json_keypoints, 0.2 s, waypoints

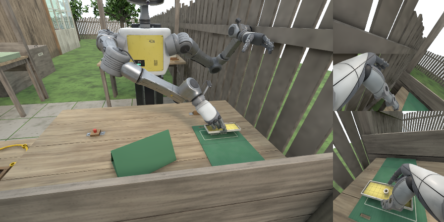R 571 362 54, -9 61 -79, 99 9 -4, 33, tips 13 17 134, 15 84 135, 7 49 68, -11 46 60. L 323 586 356, 82 -33 -47, -43 -90 -11, 104, tips 9 10 133, 25 -112 135, 6 -113 135, -11 -113 131. Base. Camera 1135 63 471, -86 6 -50, 7 100 1
{"right": {"points": [580.9, 288.1, 148.0, 544.1, 359.2, 54.7, 597.0, 364.2, 52.8], "thumb": [13.1, 16.9, 133.7], "index": [15.1, 83.6, 135.2], "middle": [6.7, 49.0, 68.0], "ring": [-11.5, 46.4, 60.5]}, "left": {"points": [225.0, 625.7, 412.2, 296.8, 530.2, 349.4, 349.7, 641.2, 362.9], "thumb": [8.8, 9.9, 133.1], "index": [24.9, -112.5, 134.8], "middle": [6.5, -112.5, 135.3], "ring": [-11.4, -113.2, 131.3]}, "base": [0.0, 0.0, 0.000]}

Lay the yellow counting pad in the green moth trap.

{"right": {"points": [579.5, 283.6, 137.7, 549.8, 355.3, 44.2, 587.8, 359.0, 42.8], "thumb": [17.1, 31.9, 131.8], "index": [16.6, 69.5, 133.3], "middle": [6.7, 48.2, 68.4], "ring": [-11.5, 46.4, 60.4]}, "left": {"points": [225.0, 625.5, 412.3, 296.8, 530.1, 349.3, 349.7, 641.1, 363.0]}, "base": [0.0, 0.1, 0.000]}
